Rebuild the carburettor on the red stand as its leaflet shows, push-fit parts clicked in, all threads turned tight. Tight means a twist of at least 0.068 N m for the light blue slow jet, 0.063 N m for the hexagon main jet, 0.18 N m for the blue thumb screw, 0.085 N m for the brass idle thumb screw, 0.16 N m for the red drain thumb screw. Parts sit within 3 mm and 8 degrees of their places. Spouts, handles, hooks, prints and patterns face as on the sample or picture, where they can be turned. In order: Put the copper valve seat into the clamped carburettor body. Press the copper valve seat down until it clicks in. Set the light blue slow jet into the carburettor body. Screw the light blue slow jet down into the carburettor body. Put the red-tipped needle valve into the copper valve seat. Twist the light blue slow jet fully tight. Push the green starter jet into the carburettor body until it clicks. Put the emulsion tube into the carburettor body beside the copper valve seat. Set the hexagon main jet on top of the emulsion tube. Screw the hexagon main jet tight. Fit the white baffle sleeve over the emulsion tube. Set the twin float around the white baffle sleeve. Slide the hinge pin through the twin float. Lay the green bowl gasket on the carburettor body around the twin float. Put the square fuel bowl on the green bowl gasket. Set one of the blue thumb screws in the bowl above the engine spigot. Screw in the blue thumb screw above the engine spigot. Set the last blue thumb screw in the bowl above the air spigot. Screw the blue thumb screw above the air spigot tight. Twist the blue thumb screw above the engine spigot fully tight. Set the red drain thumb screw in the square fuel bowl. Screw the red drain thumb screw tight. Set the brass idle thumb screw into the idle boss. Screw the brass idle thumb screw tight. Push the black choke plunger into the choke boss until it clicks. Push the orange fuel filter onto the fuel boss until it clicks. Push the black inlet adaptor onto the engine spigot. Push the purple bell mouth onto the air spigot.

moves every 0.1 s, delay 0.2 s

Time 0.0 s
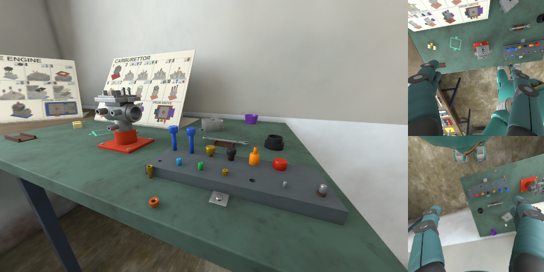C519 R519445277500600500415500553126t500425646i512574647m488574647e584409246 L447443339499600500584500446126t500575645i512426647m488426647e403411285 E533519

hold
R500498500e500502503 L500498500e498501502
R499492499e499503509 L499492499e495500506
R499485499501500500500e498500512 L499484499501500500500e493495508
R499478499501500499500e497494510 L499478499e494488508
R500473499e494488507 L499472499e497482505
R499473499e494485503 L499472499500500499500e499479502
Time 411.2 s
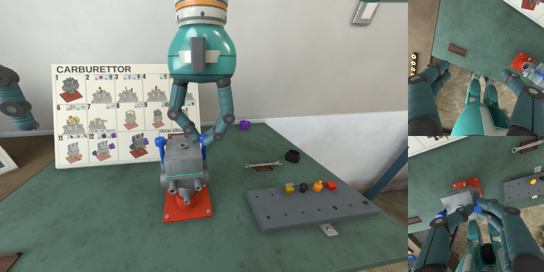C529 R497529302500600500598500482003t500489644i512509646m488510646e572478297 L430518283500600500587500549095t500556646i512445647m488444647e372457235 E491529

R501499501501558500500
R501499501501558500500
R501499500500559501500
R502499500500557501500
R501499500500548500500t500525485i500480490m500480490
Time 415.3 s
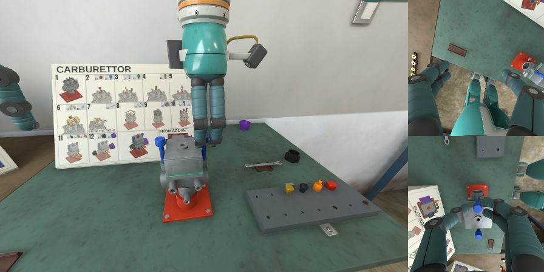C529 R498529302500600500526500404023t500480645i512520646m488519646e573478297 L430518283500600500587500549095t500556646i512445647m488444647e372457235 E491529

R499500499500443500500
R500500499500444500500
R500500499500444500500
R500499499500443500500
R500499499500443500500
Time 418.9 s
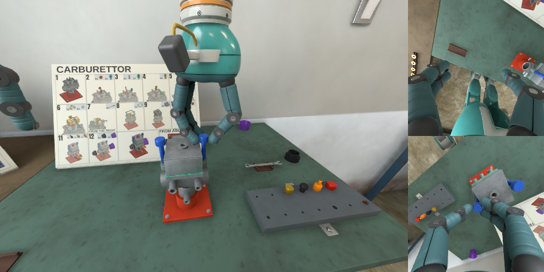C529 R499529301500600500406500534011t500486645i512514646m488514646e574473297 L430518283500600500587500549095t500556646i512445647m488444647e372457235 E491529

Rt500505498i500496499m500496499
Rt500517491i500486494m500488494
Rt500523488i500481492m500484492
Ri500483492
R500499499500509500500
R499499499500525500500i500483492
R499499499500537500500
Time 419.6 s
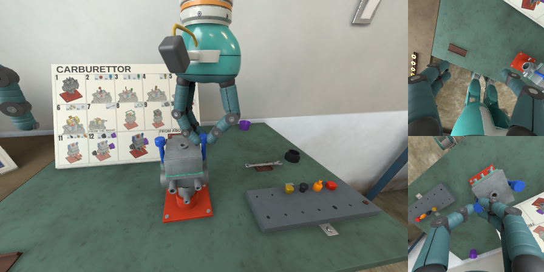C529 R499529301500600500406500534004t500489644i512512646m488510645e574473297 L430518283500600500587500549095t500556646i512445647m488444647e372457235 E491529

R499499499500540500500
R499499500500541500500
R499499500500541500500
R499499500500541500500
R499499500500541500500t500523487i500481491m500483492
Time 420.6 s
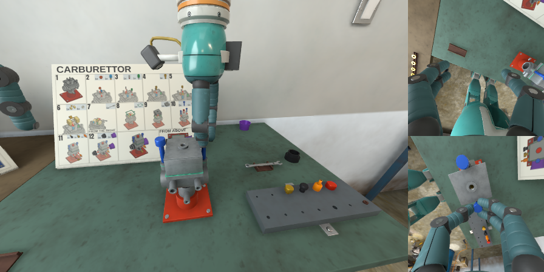C529 R498530301500600499516501599003t500490644i512511646m488509645e573475297 L430518283500600500587500549095t500556646i512445647m488444647e372457235 E491529

R500499501501514500500
R500499501500514500500
R500499501500514500500
R500500500500495500500
hold
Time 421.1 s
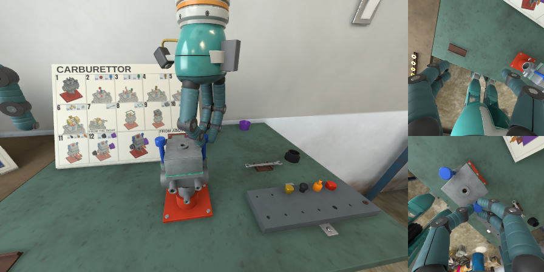C529 R498530301500600500551500586003t500490644i512511646m488509645e573475297 L430518283500600500587500549095t500556646i512445647m488444647e372457235 E491529

R500500500500495500500
hold
hold
R500499501500506500500t500523488i500481492m500485493
R500498502500513500500t500520490i500484493m500487494
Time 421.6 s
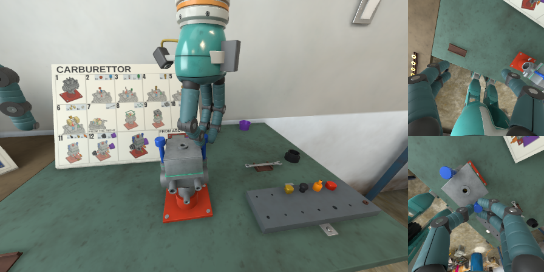C529 R498530301500600500545500589003t500490644i512511646m488509645e573475297 L430518283500600500587500549095t500556646i512445647m488444647e372457235 E491529

R500499502500515500500
R500499502500515500500t500523487i500482491m500484493
R500499502500516500500t500526485i500479490m500482491
R500499502500516500500t500529482i500477488m500480489
R500499502500516500500
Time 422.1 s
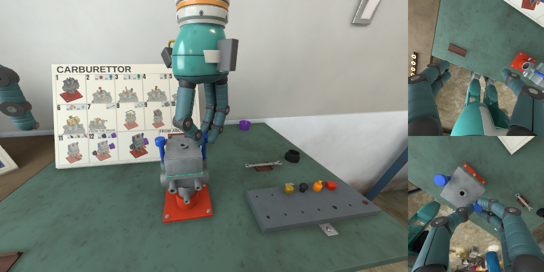C529 R498529301500600500564500577004t500489645i512511646m488509646e573475297 L430518283500600500587500549095t500556646i512445647m488444647e372457235 E491529

R500499502500517500500
R500499502500517500500m500480490
R500499502500516500500
R500499502500516500500
R501499502501515500500
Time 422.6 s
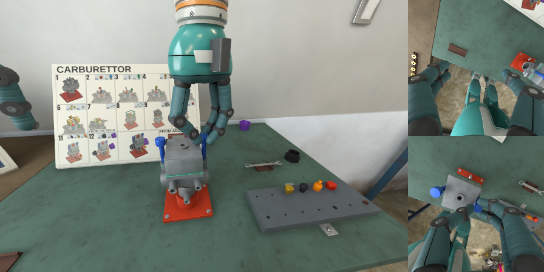C529 R498530301500600500584500555003t500489644i512510646m488509645e573476297 L430518283500600500587500549095t500556646i512445647m488444647e372457235 E491529

R501499502501510500500
hold
hold
R501499502500508500500
R501499502500515500500
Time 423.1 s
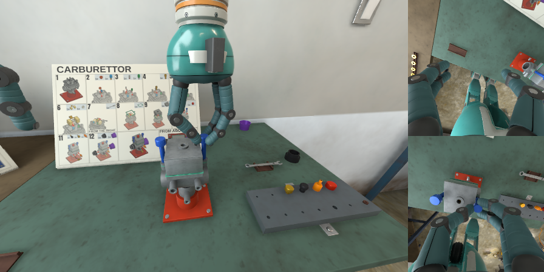C529 R498530301500600500591500540003t500489644i512510646m488509645e573476297 L430518283500600500587500549095t500556646i512445647m488444647e372457235 E491529

R501499502500517500500
R501499502500516500500
R501499502500511500500
hold
hold
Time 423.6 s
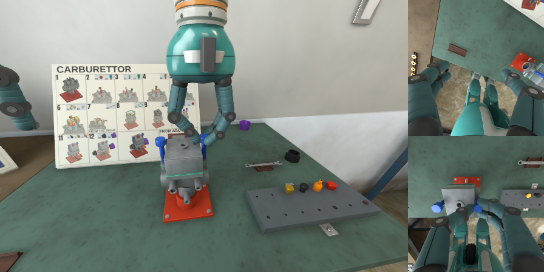C529 R497530301500600500598500518003t500489644i512510646m488509645e573476297 L430518283500600500587500549095t500556646i512445647m488444647e372457235 E491529

R501499502500507500500
R501499502500514500500
R501499502500517500500
R501499502500516500500i500479489m500479489
R501499501500511500500
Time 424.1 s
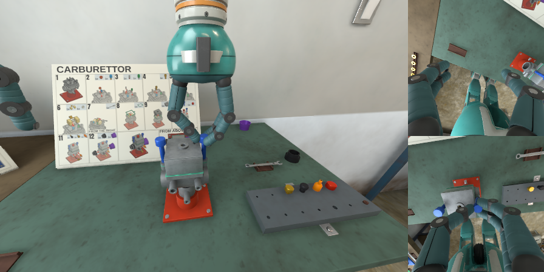C529 R497530301500600499600500505003t500489644i512510646m488510646e573477297 L430518283500600500587500549095t500556646i512445647m488444647e372457235 E491529

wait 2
Rt500528483
Rt500520489i500486493m500486493
Rt500503497i500500498m500499498
Rt500491501i500509501m500509501
Rt500489501i500511501m500510501
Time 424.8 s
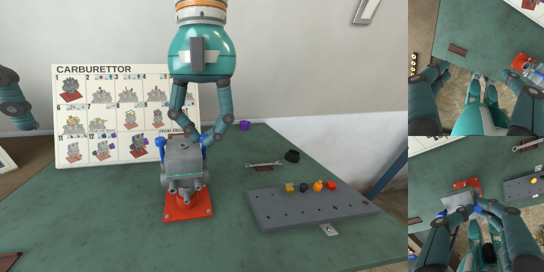C529 R497529301500600499600500493004t500489644i512510646m488510646e573477297 L430518283500600500587500549095t500556646i512445647m488444647e372457235 E491529

Rt500489501i500512501m500510501
Rt500495501i500506501m500506501
R500500500i500502500m500501500
Rt500501500i500499500
R500498500
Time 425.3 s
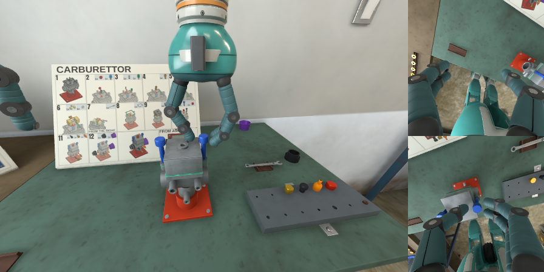C529 R497529302500600499600500492026t500478646i512521647m488521647e573477297 L429518283500600500587500549095t500556646i512445647m488444647e372457235 E491529

R500495500
R500491500
R500490500
R500493500
hold
hold
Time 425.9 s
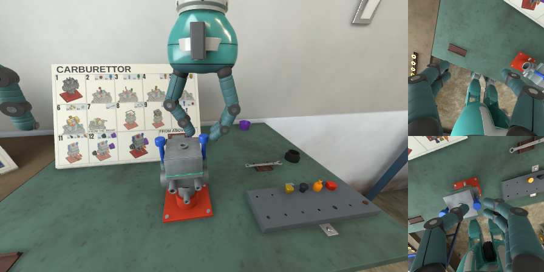C529 R498526302500600500600500492024t500479645i512520646m488520647e573475297 L430518283500600500587500549095t500556646i512445647m488444647e372457235 E491529

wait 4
R501500500
hold
R500500500
hold
R499499500500504500500t500499500i500501500m500501500
R493491499500523500500
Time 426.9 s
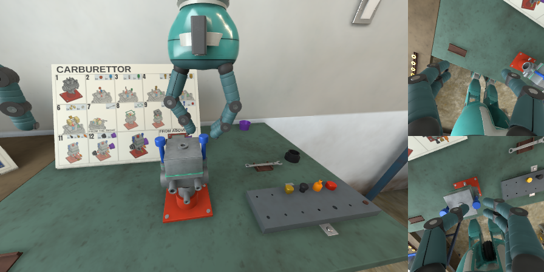C529 R498525302500600499600500492024t500479645i512520646m488520647e573475297 L430518283500600500587500549095t500556646i512445647m488444647e372457235 E491529

R486485498500543500500
R481490498500553500500
R479499498500555500500
R479503497500556500500
R480503497500554500500
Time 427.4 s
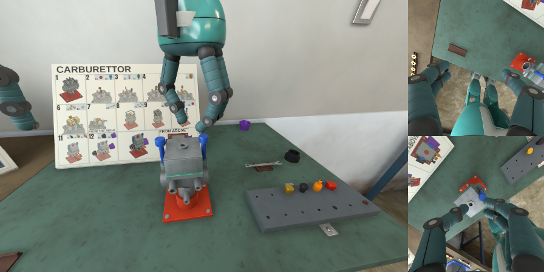C529 R493521301500600500582500442026t500478645i512521646m488521647e567473298 L429518283500600500587500549095t500556646i512445647m488444647e372457235 E491529

R482503498500549500500
R484503498500542500500
R488503499500531500500
R492502499500522500500
R496501500500512500500
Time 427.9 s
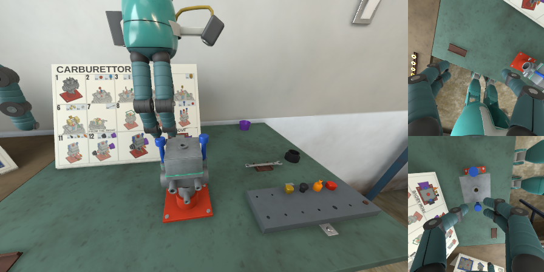C529 R482523300500600500502500400026t500478645i512521646m488521647e557474298 L430518283500600500587500549095t500556646i512445647m488444647e372457235 E491529

R499500500
hold
hold
hold
R500504500501500501500t500502500i500499500m500498500
R500509500t500508497i500494498m500494498
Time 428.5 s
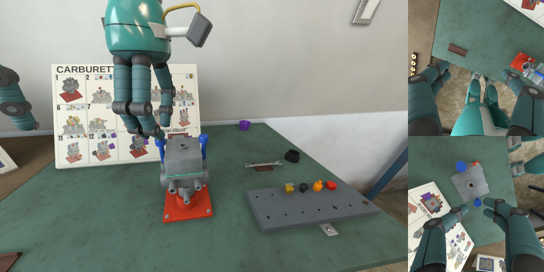C529 R480524299500600500481500402026t500478645i512521646m488521647e555474298 L430518283500600500587500549095t500556646i512445647m488444647e372457235 E491529

R500511499t500503499i500498499m500497499
R499510499t500508497i500493498m500493498
R499508500t500497502i500501501m500502501
R500506500m500502501
hold
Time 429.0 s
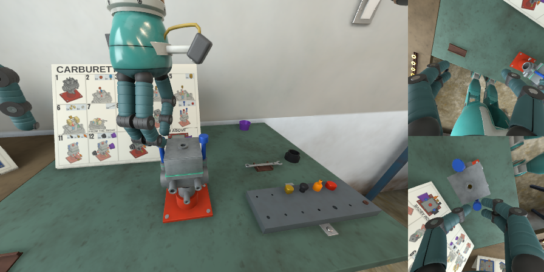C529 R480528299499600500481500402015t500484643i512516645m488516645e555476298 L430518283500600500587500549095t500556646i512445647m488444647e372457235 E491529

Ri500502501
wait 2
R500500500500517500500t500506500i500495500m500496500
R501500500500534500500
R501500500500540500500t500506500i500495500m500495500
R500500500500540500500t500506500i500495500m500495500
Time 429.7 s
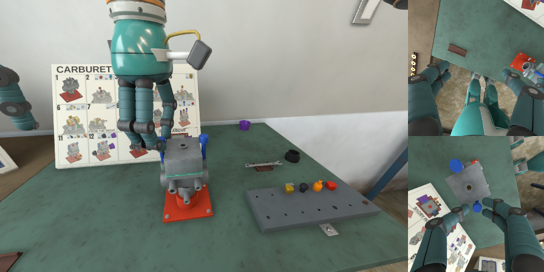C529 R480529299499600500472500404020t500481646i512518647m488518646e555477298 L430518283500600500587500549095t500556646i512445647m488444647e372457235 E491529

R500500499500540500500t500506500i500495500m500496500
R500500499500538500500t500501500i500499500m500495500
R500501499500524500500t500500499m500495500
Rt500509496i500495498m500496498
Rt500521490i500486494m500488494
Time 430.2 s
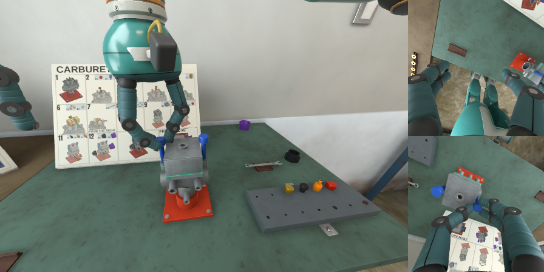C529 R480529299500600501415501448008t500487647i512512647m488512647e555479298 L430518283500600500587500549095t500556646i512445647m488444647e372457235 E491529

R500500500t500530483i500479491m500480490
Rt500521490i500486494m500487494
Rt500506498i500496499m500496499
Rt500497500i500502500m500501500
Rt500496500i500503500m500503500
Rt500496500i500504500m500504500
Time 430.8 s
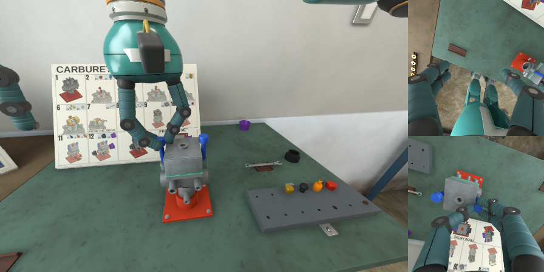C529 R480529299500600501411501454005t500488646i512510646m488511646e555479298 L430518283500600500587500549095t500556646i512445647m488444647e372457235 E491529

Rt500496500i500505500m500505500
Rt500494500i500509501m500508501
Ri500507500m500506500
Ri500504500m500503500
Rt500499500i500501500
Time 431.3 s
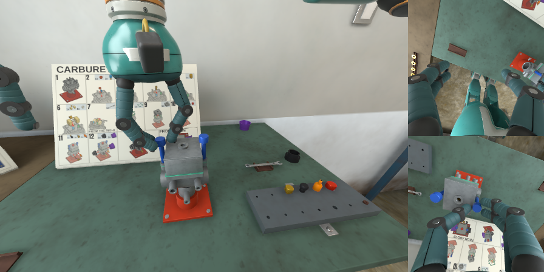C529 R480529299500600501411501454019t500481646i512517647m488518647e555479298 L430518283500600500587500549095t500556646i512445647m488444647e372457235 E491529

R500500500500496500500
R500500500500477500500
R500500501500456500500
R499500501500445500500
R499500501500443500500
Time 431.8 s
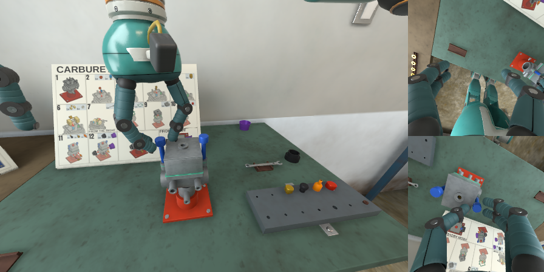C529 R480529299500600501424500435023t500479646i512520647m488519646e555479298 L430518283500600500587500549095t500556646i512445647m488444647e372457235 E491529

R499500501500443500500
R499500501500444499500
R499500500500444499500
R498500499500443500500
R499500499500444500500
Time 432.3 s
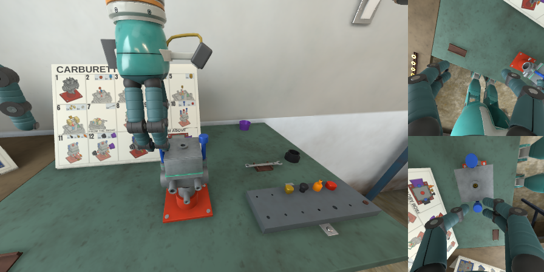C529 R480529299500600500519500402023t500479646i512520647m488519646e555476298 L430518283500600500587500549095t500556646i512445647m488444647e372457235 E491529

R499500499500443500500
R499500499500443500500
R500500499500444500500
R500500499500443500500
R500500499500443500500
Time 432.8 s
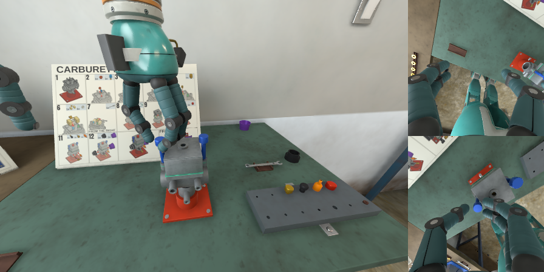C529 R479529299500600500595500468023t500479646i512520647m488519646e555474298 L430518283500600500587500549095t500556646i512445647m488444647e372457235 E491529

R500500499500444500500
R500500499500443500500
R501500499500443500500
R501500499500443500500
R501500499500443500500
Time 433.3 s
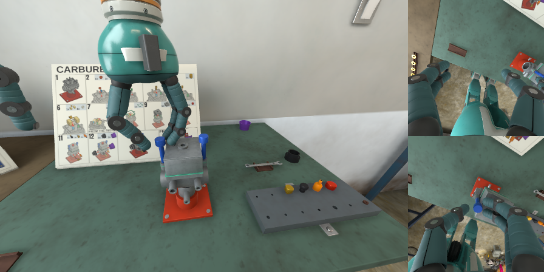C529 R479529298500600499574501567023t500479646i512520647m488519646e554473298 L430518283500600500587500549095t500556646i512445647m488444647e372457235 E491529

R501500500501444500500
R502500500501444500500
R502500500500444499500
R501500500500443499500
R500499501500444500500
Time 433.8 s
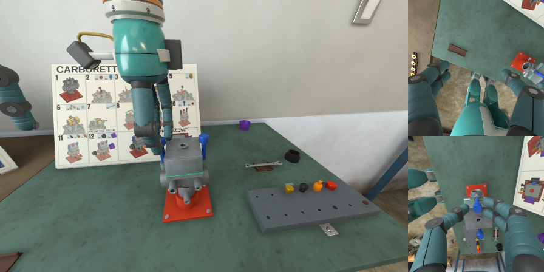C529 R480529298500600500478500598023t500479646i512520647m488519646e555472298 L430518283500600500587500549095t500556646i512445647m488444647e372457235 E491529

R501500501500443500500
R501500501500447500500
R500500501500467500500
R500500500500488500500
hold
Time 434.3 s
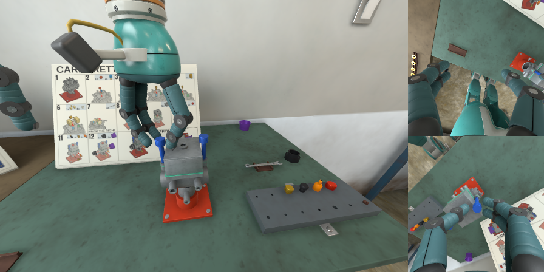C529 R480529298500600500406500535023t500479646i512520647m488519646e556471298 L430518283500600500587500549095t500556646i512445647m488444647e372457235 E491529

hold
Rt500505500i500496500m500496500
Rt500506500i500495500m500495500
Rt500506500i500495500
Rt500506500i500495500m500495500
Rt500506500i500495500m500495500
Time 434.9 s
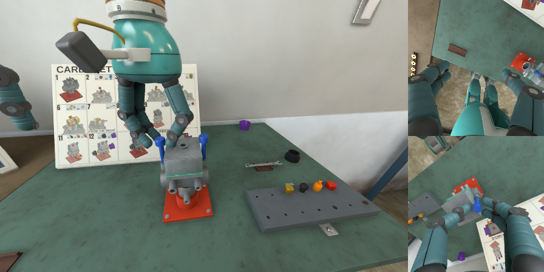C529 R480529298500600500405500531017t500483646i512517647m488517647e556471298 L430518283500600500587500549095t500556646i512445647m488444647e372457235 E491529

Rt500504500i500495500m500495500
Rt500500499i500495500m500499500
Rt500508496i500495498m500495498
Rt500520490i500487494m500486494
Rt500531482i500479489m500478489
R500499500500503500500t500532480i500477488m500476488
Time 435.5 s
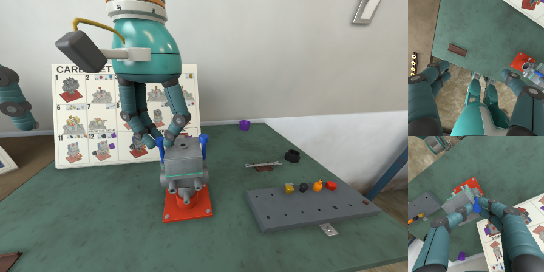C529 R480529298500600500405500531008t500487646i512511647m488513647e556471298 L430518283500600500587500549095t500556646i512445647m488444647e372457235 E491529

R499499500500517500500
R499499500500532500500t500530481
R499499500500539500500i500479489m500476488
R498499500500540500500i500480489
R500500501500485500500
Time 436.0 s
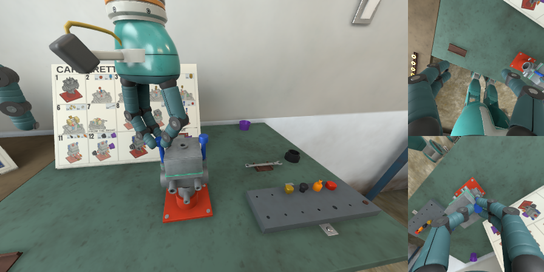C529 R480529298500600500415500553003t500490645i512508646m488511646e556471298 L430518283500600500587500549095t500556646i512445647m488444647e372457235 E491529

R501500501
hold
hold
hold
R499499501500508500500
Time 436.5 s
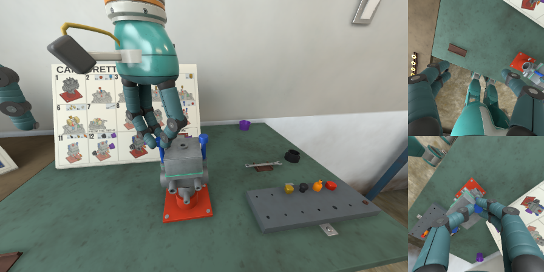C529 R480529298500600500416500554002t500490645i512508645m488511646e556471298 L430518283500600500587500549095t500556646i512445647m488444647e372457235 E491529

R499499501500515500500
R499499501500518501500
R499499501500519501500
R499499501500519500500
R499499501500519500500
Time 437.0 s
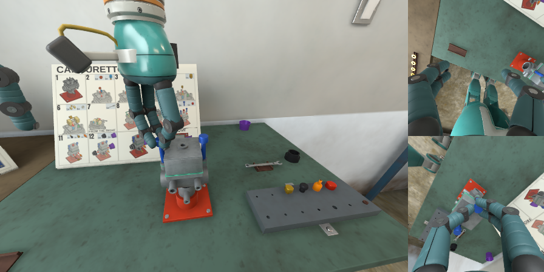C529 R480529298500600500427500568002t500490645i512507645m488512646e556471298 L430518283500600500587500549095t500556646i512445647m488444647e372457235 E491529

R499499502500520500500
R499499502500520500500
R500499502500520500500
R500499502500519501500
R500499502500513501500
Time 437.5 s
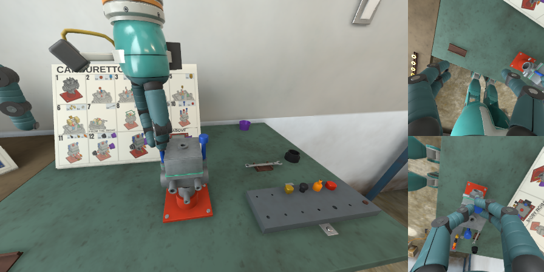C529 R480530298500600500454500589001t500490645i512505645m488512646e555472298 L430518283500600500587500549095t500556646i512445647m488444647e372457235 E491529

Ri500484491m500475487
hold
hold
R500500500500500500500
hold
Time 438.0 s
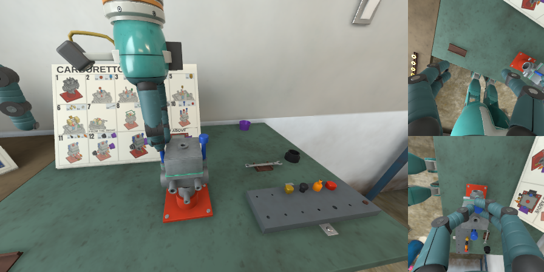C529 R480530298500600500469500595001t500490645i512505645m488512646e555472298 L430518283500600500587500549095t500556646i512445647m488444647e372457235 E491529

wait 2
Rt500519490i500491495m500483493
Rt500503499i500498499m500497499
Rt500499500i500501500m500501500
Rt500498500i500502500m500502500
Rt500497500i500504500m500502500
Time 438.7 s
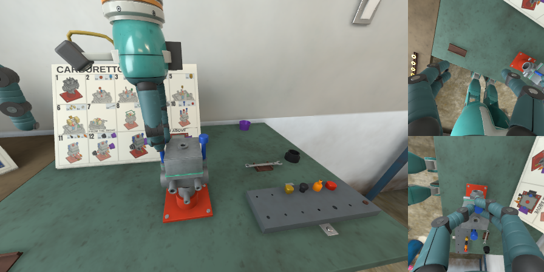C529 R480529298500600500469500595003t500489645i512506645m488514647e555472298 L430518283500600500587500549095t500556646i512445647m488444647e372457235 E491529

Rt500494500i500509501m500505500
Rt500491500i500514501m500507500
Rt500493500i500516502m500508500
Ri500514501m500502500
Ri500504501m500499500
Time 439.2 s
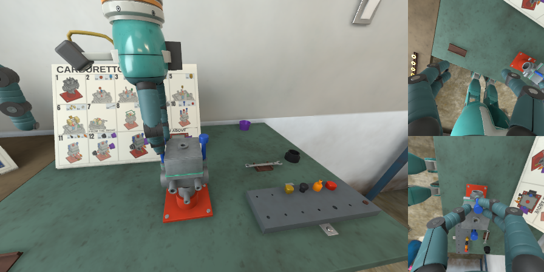C529 R480529298500600500469500595019t500481645i512515646m488520647e555472298 L430518283500600500587500549095t500556646i512445647m488444647e372457235 E491529

R500499500i500499500m500497500
R500496501500501500500
R500493501i500497500
R500490501
R500491500i500499500
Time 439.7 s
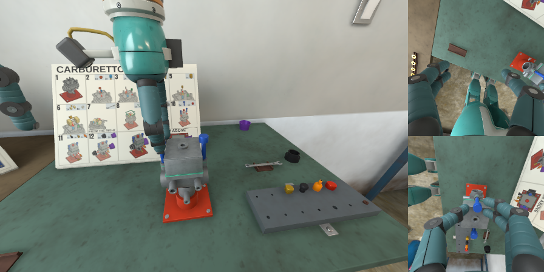C529 R480528298500600500470500595024t500479645i512521646m488520647e555471298 L430518283500600500587500549095t500556646i512445647m488444647e372457235 E491529

R500495500
hold
hold
R515483501500501500500t500497500i500503500m500503500
R531471503500502500500
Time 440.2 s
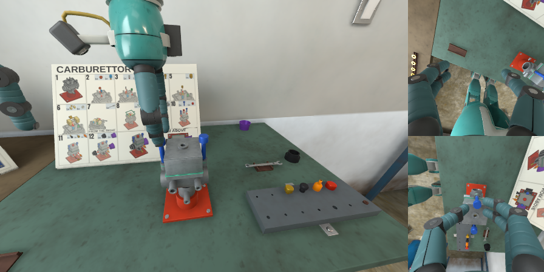C529 R480526298500600500470500595024t500479645i512520646m488520647e555470298 L430518283500600500587500549095t500556646i512445647m488444647e372457235 E491529

R544484504500502500500
R550508503499502500500
R551519504499502500500
R551520505500503499500
R551521504
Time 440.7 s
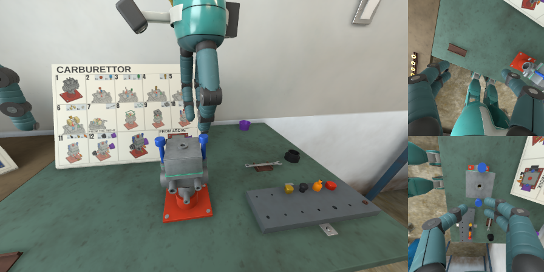C529 R500521300499600500473500596029t500476645i512523647m488523647e572467298 L430518283500600500587500549095t500556646i512445647m488444647e372457235 E491529

R551521504500502500500
R551521504500502500500
R551521504500502500500
R550521504499502499500
R550521504500502499500
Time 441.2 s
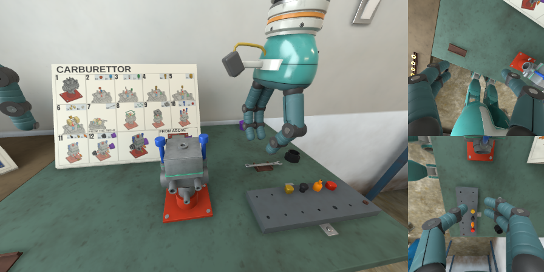C529 R527533303499600500478500597030t500476645i512523647m488523647e599472289 L430518283500600500587500549095t500556646i512445647m488444647e372457235 E491529

R551521504500502500500
R551520504500502500500
R552521505500503500500
R550520505
R544518504500502499500e518492477
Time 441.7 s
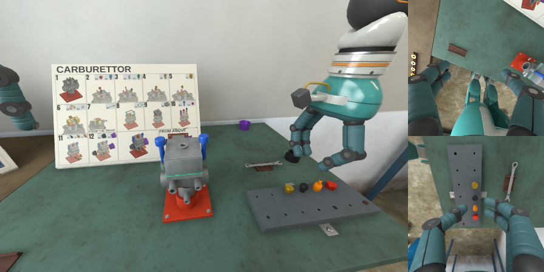C529 R555544305500600500482500598030t500476645i512523647m488523647e620472273 L430518283500600500587500549095t500556646i512445647m488444647e372457235 E491529

R536516503e512493483
R522517502
R510517501500501500500
R502511500
hold
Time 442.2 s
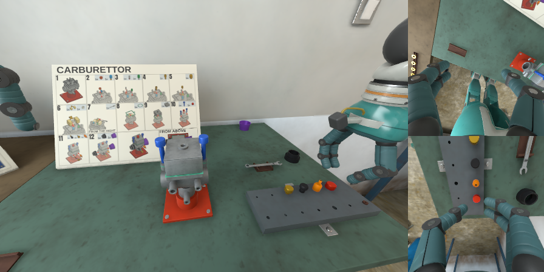C529 R574554307500600500484500599030t500476645i512523647m488523647e628470262 L430518283500600500587500549095t500556646i512445647m488444647e372457235 E491529

hold
hold
hold
R499508500
R498515499
R499515499
